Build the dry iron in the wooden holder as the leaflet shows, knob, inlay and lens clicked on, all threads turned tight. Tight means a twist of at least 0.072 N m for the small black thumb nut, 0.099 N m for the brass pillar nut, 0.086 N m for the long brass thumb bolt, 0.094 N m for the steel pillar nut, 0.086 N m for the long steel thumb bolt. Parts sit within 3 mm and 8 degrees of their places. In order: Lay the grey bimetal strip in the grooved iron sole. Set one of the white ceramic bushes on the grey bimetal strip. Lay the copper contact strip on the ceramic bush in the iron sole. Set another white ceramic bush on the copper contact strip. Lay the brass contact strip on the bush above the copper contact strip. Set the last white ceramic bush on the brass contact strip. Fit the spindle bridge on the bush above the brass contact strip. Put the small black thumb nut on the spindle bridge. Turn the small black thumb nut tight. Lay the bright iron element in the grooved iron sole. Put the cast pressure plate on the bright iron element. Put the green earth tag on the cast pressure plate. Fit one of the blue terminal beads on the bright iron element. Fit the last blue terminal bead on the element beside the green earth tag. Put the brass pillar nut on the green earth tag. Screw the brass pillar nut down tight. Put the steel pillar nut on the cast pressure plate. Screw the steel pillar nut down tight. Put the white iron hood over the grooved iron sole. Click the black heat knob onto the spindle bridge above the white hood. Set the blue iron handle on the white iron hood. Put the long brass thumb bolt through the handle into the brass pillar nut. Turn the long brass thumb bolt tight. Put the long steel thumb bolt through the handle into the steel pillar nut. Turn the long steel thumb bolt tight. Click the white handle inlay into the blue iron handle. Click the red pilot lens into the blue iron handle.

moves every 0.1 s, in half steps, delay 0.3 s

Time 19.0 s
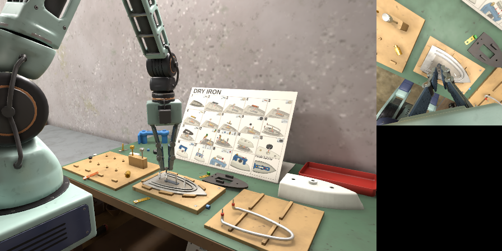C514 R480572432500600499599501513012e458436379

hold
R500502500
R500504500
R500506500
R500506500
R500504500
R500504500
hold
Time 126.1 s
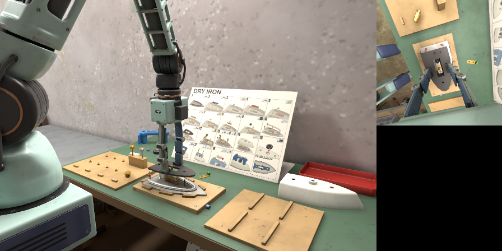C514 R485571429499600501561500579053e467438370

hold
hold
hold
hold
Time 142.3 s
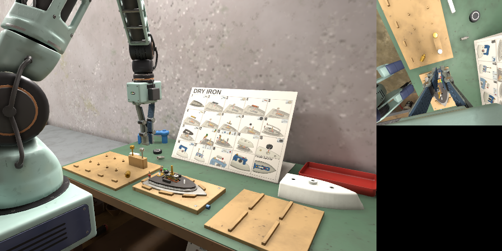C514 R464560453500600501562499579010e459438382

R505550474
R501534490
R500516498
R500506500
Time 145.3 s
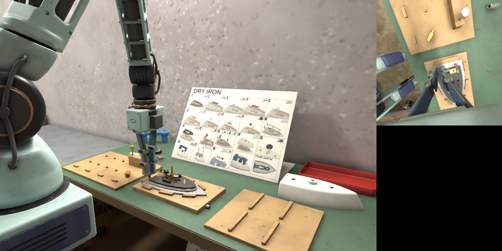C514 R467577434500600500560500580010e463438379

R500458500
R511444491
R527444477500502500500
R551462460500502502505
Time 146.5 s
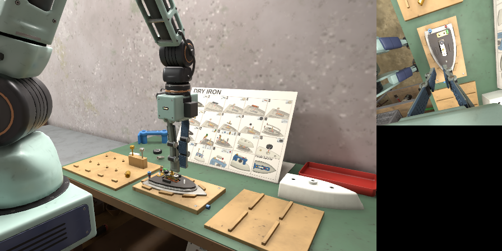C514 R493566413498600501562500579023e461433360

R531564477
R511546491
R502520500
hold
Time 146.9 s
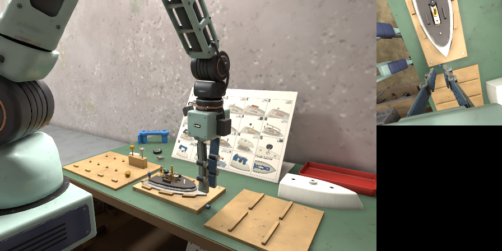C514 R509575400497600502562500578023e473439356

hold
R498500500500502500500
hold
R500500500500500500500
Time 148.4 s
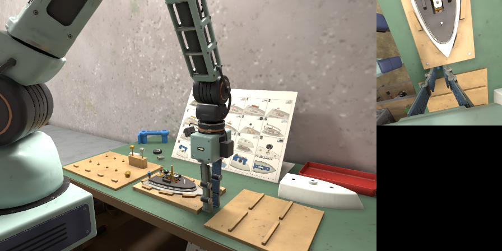C514 R510586400500600500558500581023e480444360

R502500500500500500477
hold
hold
hold
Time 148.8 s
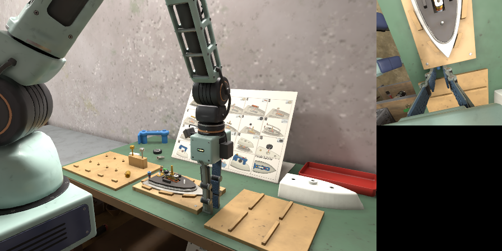C514 R510587400500600500558500582023e480444361

hold
hold
hold
hold
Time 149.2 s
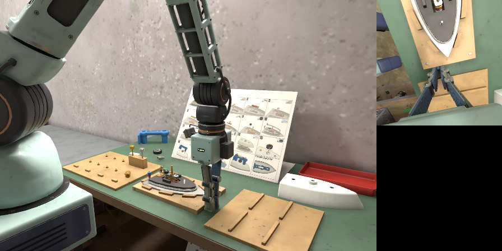C514 R511587400500600500558500582009e481444360

R498474500
R496450504
R481444510
R461452520
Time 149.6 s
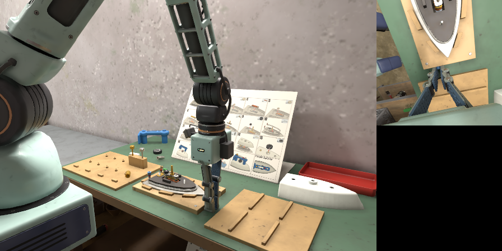C514 R511587400500600500558500582009e481444360

R436472535500502500500
R414492548
R405500556e472490529
R401500555
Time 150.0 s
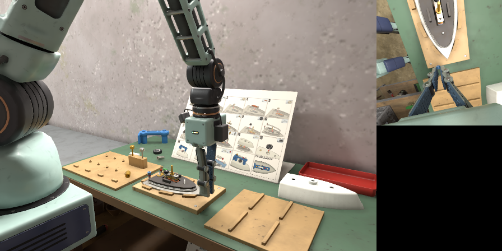C514 R506576402500600500558500582009e471438358

R401500553500502502500
R401500555
R401502555
R401502555502502502500
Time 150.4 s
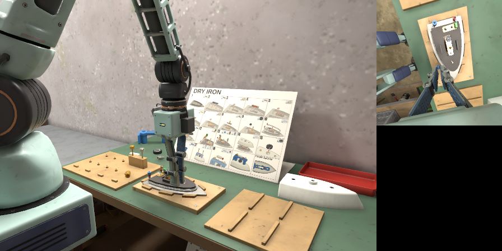C514 R486575413501600500559500581009e463435365

R399500555
R401500555
R410506550
R425514542
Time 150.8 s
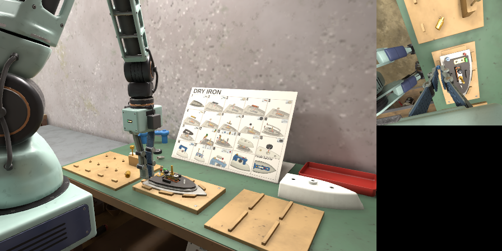C514 R467575424501600499559500580009e457434374

R450530529
R476544515
R491536505
R498516500
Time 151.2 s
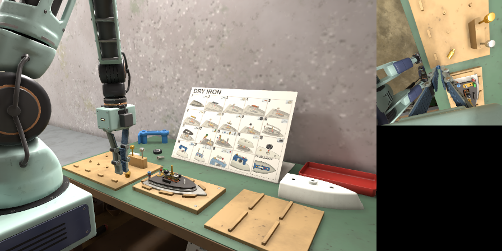C514 R444576436500600499560500580009e452436384

hold
hold
R502500500500500500511
hold
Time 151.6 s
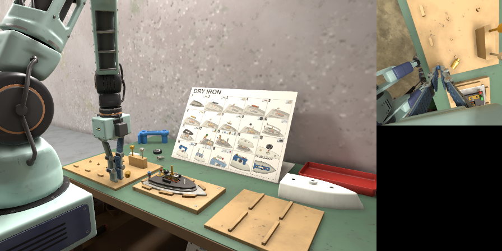C514 R441583438500600500560500580009e453439391

hold
hold
hold
hold
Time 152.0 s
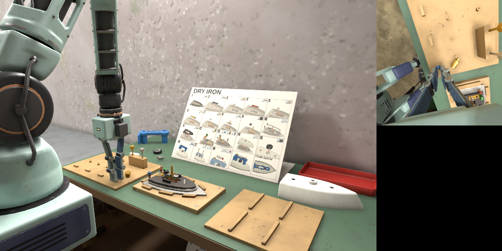C514 R441583437500600500560500580015e453439391

R496498504503500506500
R487492509512500517500
R489492507519502526500
R498496502524502533500
R504502496528500537500e615534429
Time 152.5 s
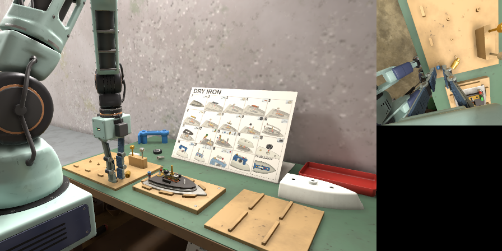C514 R441583438498600501560500580020e454439390

R509504495530500540500
R506504497528500537500
R506504497528500537500
R504504496528500535500
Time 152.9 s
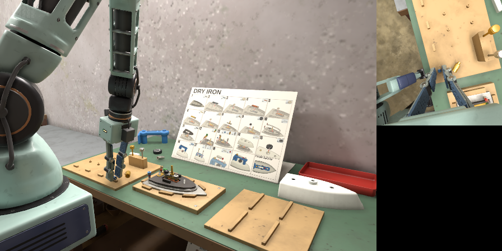C514 R440582438475595518561501580020e471442379

R504502496524500533500
R502502498517500524500
hold
hold
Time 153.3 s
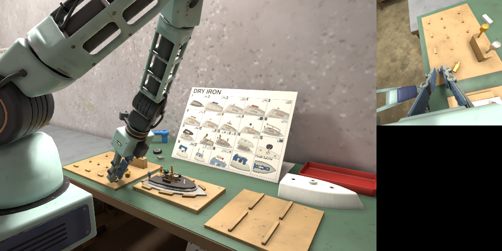C514 R441583438451579536560501580020e500464356

hold
hold
hold
hold
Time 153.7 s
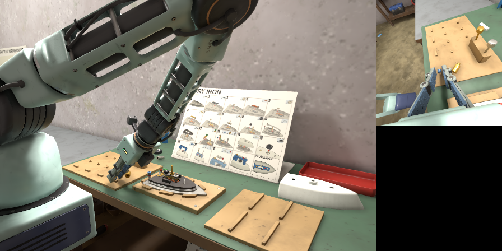C514 R441583438443571542560501580020e508477346

hold
R500502502
R500504502500500500480
hold
hold
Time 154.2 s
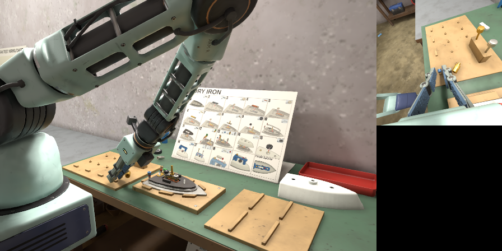C514 R441583437443571542560501580020e508477346

hold
hold
hold
hold
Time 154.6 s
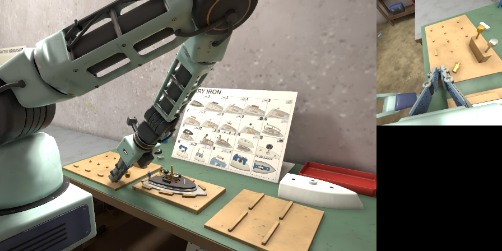C514 R441583438443571542560501580010e508477347

hold
R500496500
R500494500498500498500
R498496502491500489500
R496498502483500476500
R496496504476500467500
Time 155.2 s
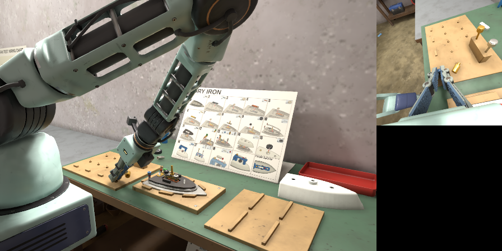C514 R441583438443571542560501580009e508477346

R494494503472500463500
R493494505470498460500
R493494505470500460500
R495494507472500463500e370448578
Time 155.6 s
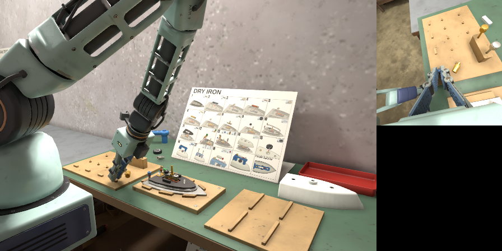C514 R441582438452581535560501580009e495459361

R495496506472500463500e393474568
R495498506470500460500
R493500505470500460500
R493502505473500459500
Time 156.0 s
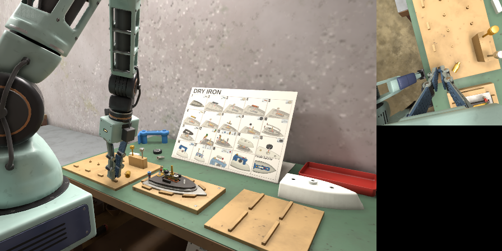C514 R439581439481597513560501580009e465440382

R496504504473500459500
R493504505471498458500
R494508503470500460500
R494510503470500460500
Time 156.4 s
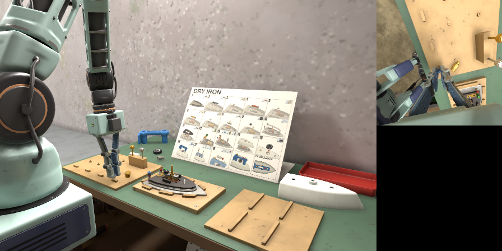C514 R438581440510599491561501579009e447441397

R496510504470498460500
R496508502474500465500
R496508502479500471500
R498508500488498483500
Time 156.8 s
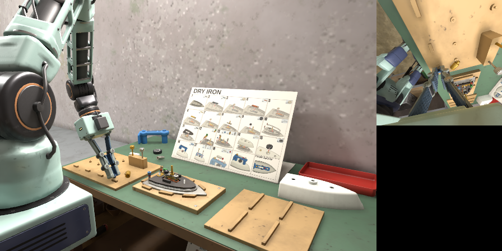C514 R437582441539587470561500580009e435452414

R500508500
R502504500500500500500
hold
R500500500
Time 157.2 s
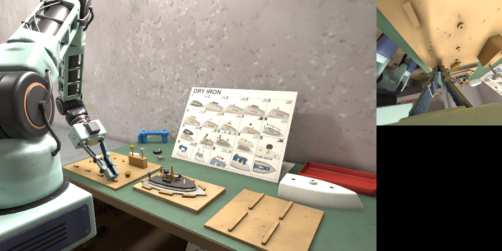C514 R436583442555572458561500580009e425464426

hold
R500500500500500500512
hold
hold
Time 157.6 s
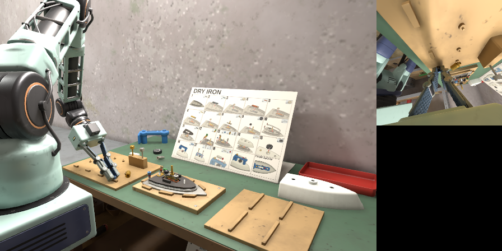C514 R436584441556571457560500580009e425465426

hold
hold
R500490500504500504500e515486490
R502478498509500511503
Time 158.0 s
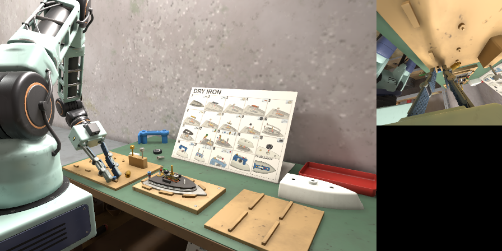C514 R436584441556571457560500580021e425465426

R504476496517500524500
R505482494526500535500
R509482495531500544500
R509480495535500548500
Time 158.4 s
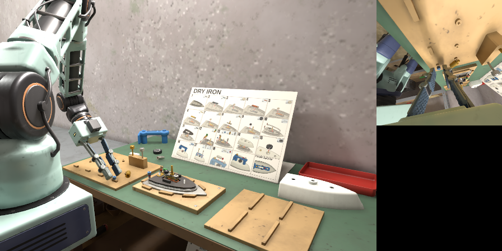C514 R436581441552576461560500580024e428461423

R507482495533500546500
R505484494528500539500
R504494498517500526500
R502504500509502513500
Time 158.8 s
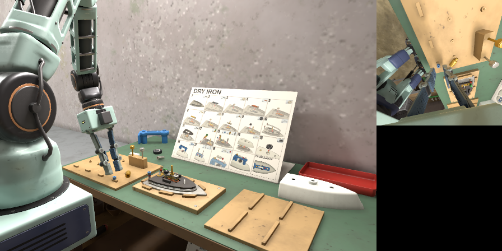C514 R438577440523596483560500580024e441444404

hold
R500504500
R500502498500500500500
R500500500
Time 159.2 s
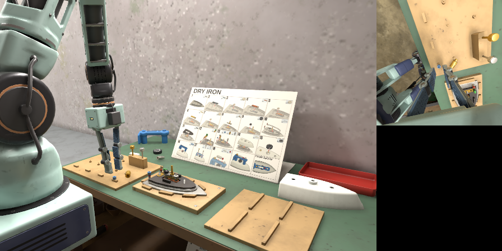C514 R438576440507600495561500580024e447438391

hold
hold
hold
hold
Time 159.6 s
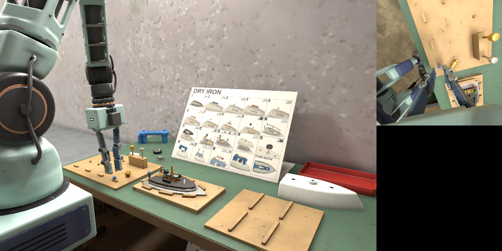C514 R438576440507600495561500580024e447438391

R500520502500498500500
R498538502
R498532502500498500500
R500514500
R502504500
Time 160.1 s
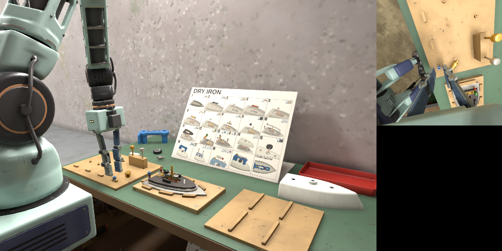C514 R438579440507600495560500580024e448439392

hold
hold
R500498500500500500476
hold
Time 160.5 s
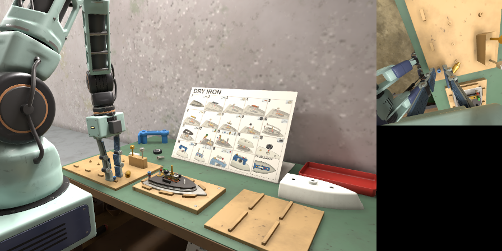C514 R438583440507600495559500580024e448441396

R500500500
hold
hold
hold
hold
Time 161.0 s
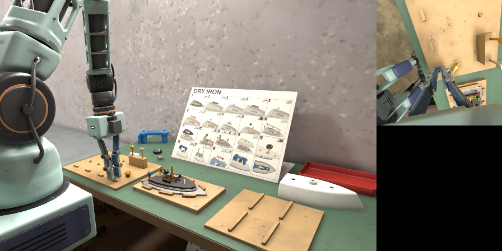C514 R438582440507600495559500580010e448441396

hold
R504474500
R514452502
R542460503
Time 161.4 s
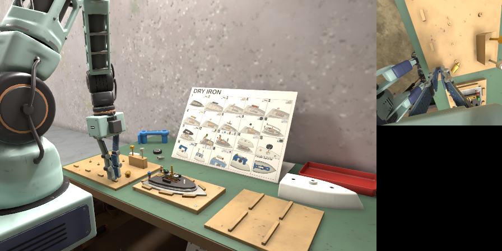C514 R438582440507600495559500580010e448441396

R572480508
R595488513
R607488512500502500500
R606488510
